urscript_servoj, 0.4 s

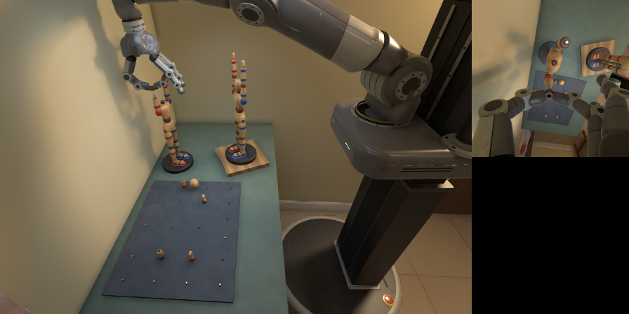R joints -8 58 -55 52 9 107 106, 740 -169 374, -3 0 -100, -99 -14 3, 11, tips 0 -20 158, 30 94 176, 0 14 160, -30 95 176. Torso joints 821. Base. Camera 432 597 692, 4 -77 -63, -100 -2 -4
servoj([-0.1467, 1.0037, -0.9539, 0.9152, 0.1485, 1.8621, 1.8556])
rq_move(237)
set_thumb([0.000, -0.020, 0.158])
set_index([0.030, 0.094, 0.176])
set_middle([0.000, 0.014, 0.160])
set_ring([-0.030, 0.095, 0.176])
set_torso([0.821])
set_base([0.000, 0.000, 0.0000])

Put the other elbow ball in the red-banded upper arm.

servoj([-0.1582, 1.0028, -0.9543, 0.9444, 0.1721, 1.8234, 1.8654])
rq_move(255)
set_thumb([0.000, -0.015, 0.155])
set_index([0.030, 0.095, 0.176])
set_middle([0.000, 0.007, 0.156])
set_base([0.000, 0.000, 0.0001])
